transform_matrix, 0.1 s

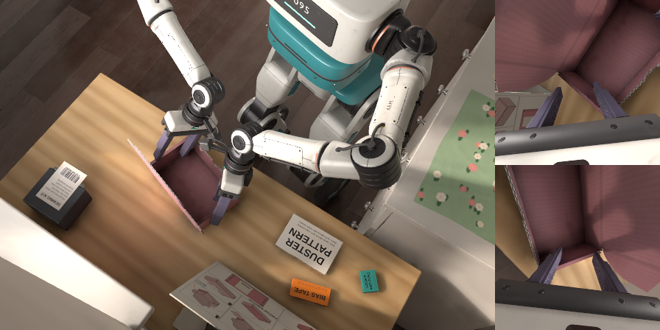R 529 -60 66, 46 -13 -88, 82 -31 48, 67. L 541 141 71, 46 6 -89, -68 -61 -39, 68. Base. Camera 786 477 1338, -28 -27 -92, -73 68 2
right matrix: 0.332 0.825 0.458 0.529 0.943 -0.305 -0.135 -0.060 0.029 0.476 -0.879 0.066; gripper: 0.067
left matrix: 0.570 -0.684 0.455 0.541 -0.787 -0.614 0.062 0.141 0.237 -0.394 -0.888 0.071; gripper: 0.068
base: 0.000 0.000 0.000

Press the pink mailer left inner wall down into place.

right matrix: 0.332 0.825 0.458 0.529 0.943 -0.305 -0.134 -0.060 0.029 0.476 -0.879 0.066
left matrix: 0.327 -0.817 0.476 0.543 -0.940 -0.334 0.071 0.134 0.101 -0.471 -0.877 0.071
